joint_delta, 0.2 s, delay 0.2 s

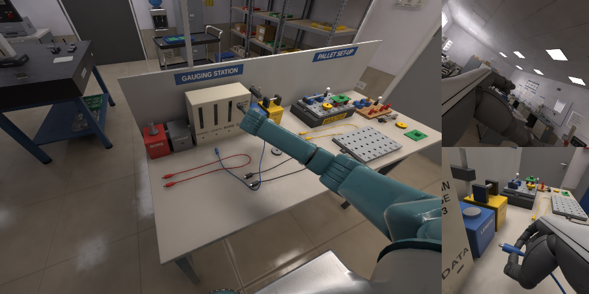R joints 46 36 -41 88 3 -96 129, 597 -395 73, 53 -4 -85, -6 -100 0, 1, tips 18 37 105, 18 60 107, 6 45 63. L joints 103 127 6 144 88 -93 120, 142 417 633, 99 12 -4, 10 -92 -37, 96, tips 15 12 123, 21 -106 124, 4 -106 125. Torso joints 335. Base. Head -22 45. Camera 134 -31 543, 66 -27 -71, -38 -93 0

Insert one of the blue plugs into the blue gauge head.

R518502506361522617454499t501512495i502489495m500500500 L501500499501500500500500
